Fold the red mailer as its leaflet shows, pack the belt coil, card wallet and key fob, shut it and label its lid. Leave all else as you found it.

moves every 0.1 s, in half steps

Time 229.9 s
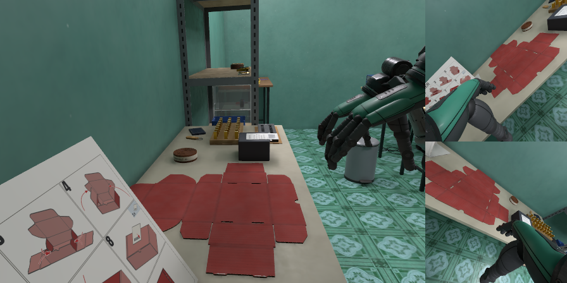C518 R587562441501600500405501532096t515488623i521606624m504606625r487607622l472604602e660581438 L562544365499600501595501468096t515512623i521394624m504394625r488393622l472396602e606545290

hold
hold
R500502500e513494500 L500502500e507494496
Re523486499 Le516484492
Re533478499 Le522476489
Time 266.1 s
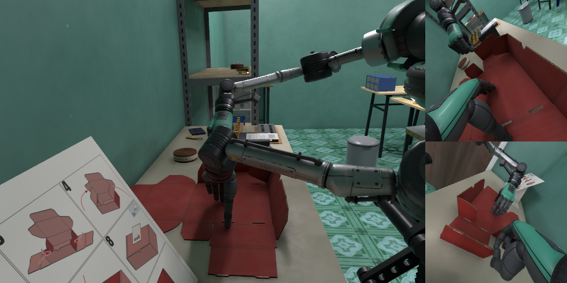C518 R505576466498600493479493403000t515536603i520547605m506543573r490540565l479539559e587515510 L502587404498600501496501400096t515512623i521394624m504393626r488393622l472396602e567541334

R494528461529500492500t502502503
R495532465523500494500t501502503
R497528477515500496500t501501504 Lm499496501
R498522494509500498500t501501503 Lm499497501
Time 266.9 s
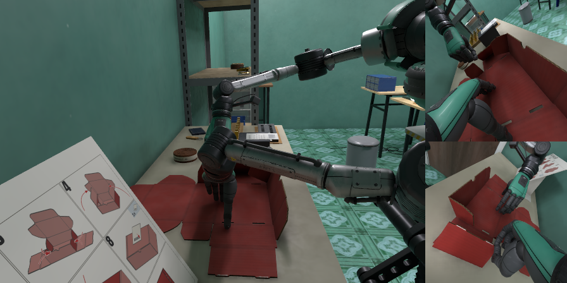C518 R504579458502599512479512403000t517543604i519553608m506544574r490540566l479539559e581513505 L502587404498600501496501400096t515512623i521394624m504393625r488393622l472396602e567541334

Rt505519487i506477482m500500497l501500497 Lm499498502
R499506508496502498500t504516490i504481485l501500499
R498494507494502499500t502501500i501497495m500500501r500500501l500500501
R499482511490500500500t500482504i498518499m500500502r500500502l500500502
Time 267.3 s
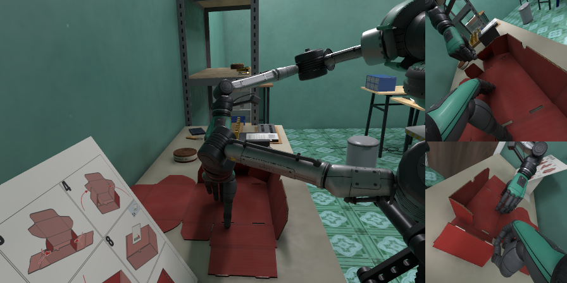C518 R504578459502599510478510403000t517543604i519552607m507544571r490540563l479539557e582513506 L502587404498600502496501400096t515512623i521394624m504394625r488393622l472396602e567541334

R501470520484500503500t498475503i496525500 Lm498497501
R501468536480500504500t498477504i497523502m500500502r500500502l500500502e524494529
R501474551477500503500t499486502e527496530
R500488560477500503500t500495500
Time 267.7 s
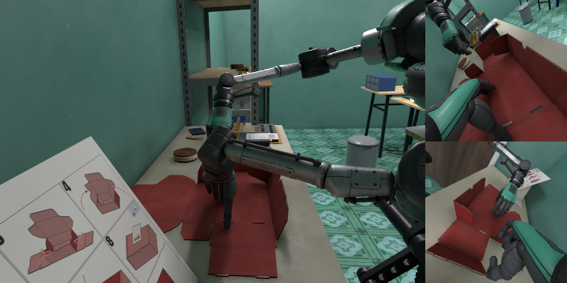C518 R505571465499600497479497402028t515518608i516578608m507544574r490540566l479539560e586512511 L502587404498600502496501400096t515512623i521394624m504394625r488393622l472396602e567541334

R502506563477500503500
R502520553480500504500
R499532534484500503500
R497536518486500501500 Lm498496501
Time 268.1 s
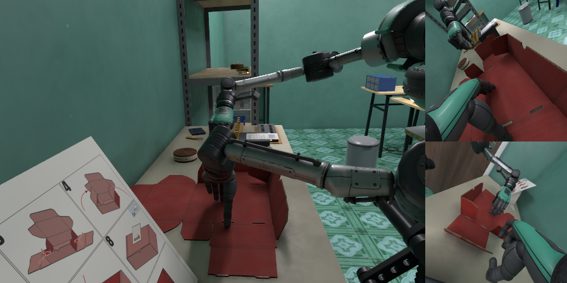C518 R506574475495598482479481404030t515516608i516578608m507544574r490540566l479539560e591516514 L502587404498600501496501400096t515512623i521394624m504394625r488393622l472396602e567541334

R495534504488500502500
R495530497493500501500
R495526494
R496518495
